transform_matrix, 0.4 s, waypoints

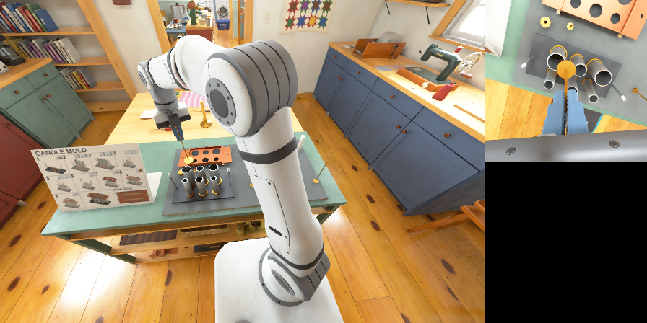R 503 319 333, 1 0 -100, 40 -92 0, 3. Base. Head -7 49. Camera 1 141 739, 65 -8 -75, -12 -99 0
matrix: 0.916 0.400 0.006 0.503 0.400 -0.916 -0.001 0.319 0.005 0.004 -1.000 0.333; gripper: 0.003
base: 0.000 0.000 0.000
head: -0.122 0.855

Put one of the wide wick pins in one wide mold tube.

matrix: 0.917 0.400 0.006 0.497 0.400 -0.917 0.004 0.342 0.007 -0.001 -1.000 0.309; gripper: 0.000
head: -0.120 0.855
